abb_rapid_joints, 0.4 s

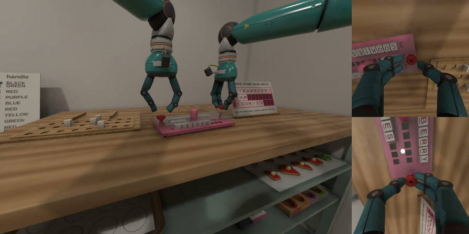R joints 105 71 -72 82 -84 91 -151, 584 -304 73, 1 0 -100, 100 9 1, 19, tips 0 -19 146, 12 17 147, -12 17 147. L joints 136 24 -104 66 -59 76 150, 544 -66 80, 1 2 -100, 5 100 2, 30, tips 0 24 146, 12 -23 146, -12 -23 146. Torso joints 399. Base. Head -14 14. Camera 189 -22 136, 94 -23 -24, -24 -97 0
T_ROB_R: MoveAbsJ [104.7,71.2,-71.5,81.9,-83.8,91.1,-150.6], vmax, fine, tool0;
T_ROB_R: g_MoveTo 18.5;
T_ROB_R: Set_thumb [0.0,-18.7,146.0];
T_ROB_R: Set_index [11.5,16.7,146.6];
T_ROB_R: Set_middle [-11.5,17.2,147.1];
T_ROB_L: MoveAbsJ [135.8,24.3,-104.2,66.0,-59.2,75.9,149.6], vmax, fine, tool0;
T_ROB_L: g_MoveTo 29.7;
T_ROB_L: Set_thumb [0.0,23.9,145.6];
T_ROB_L: Set_index [11.5,-23.0,146.3];
T_ROB_L: Set_middle [-11.5,-22.9,146.4];
Set_torso [399.0];
Set_base [0.0,0.0,0.0];
Set_head [-13.8,14.0];

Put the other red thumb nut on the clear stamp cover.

T_ROB_R: MoveAbsJ [104.8,71.1,-71.5,81.6,-83.8,91.1,-150.8], vmax, fine, tool0;
T_ROB_R: g_MoveTo 3.6;
T_ROB_R: Set_thumb [0.0,-11.5,143.8];
T_ROB_R: Set_index [11.5,12.5,145.4];
T_ROB_R: Set_middle [-11.5,10.0,145.0];
T_ROB_L: MoveAbsJ [135.6,24.3,-104.3,66.3,-59.5,75.4,149.7], vmax, fine, tool0;
T_ROB_L: g_MoveTo 29.9;
T_ROB_L: Set_thumb [0.0,23.8,145.6];
T_ROB_L: Set_index [11.5,-23.1,146.3];
T_ROB_L: Set_middle [-11.5,-22.9,146.3];
Set_base [0.1,0.3,0.0];
Set_head [-13.9,14.0];
